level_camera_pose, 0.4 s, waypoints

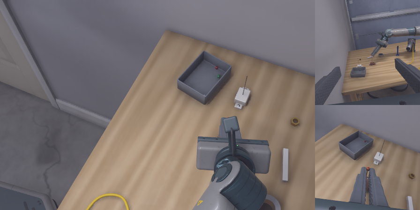R 109 759 411, 7 62 78, 100 0 -9, 7. L -372 507 745, 83 21 -51, -52 -2 -85, 128. Camera 864, -5 85 52, 100 6 0
R527690353507562578600500491007 L407627436583521449448498415128

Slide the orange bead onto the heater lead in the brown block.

R527693353508562578600500490007
